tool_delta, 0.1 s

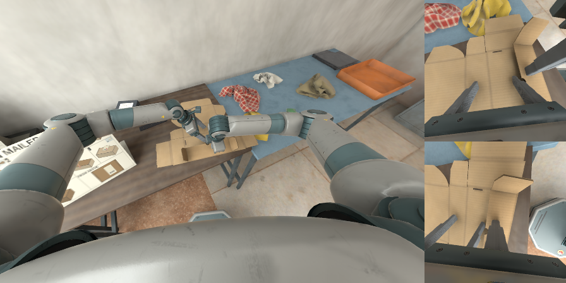R 8 646 393, -7 96 27, 24 27 -93, 0. L -38 658 483, 49 86 13, 25 0 -97, 99. Base. Head -6 57. Camera 677, 0 84 55, 100 0 0

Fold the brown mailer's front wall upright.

R511518468486500500500 L493502510500498500501 B500500500
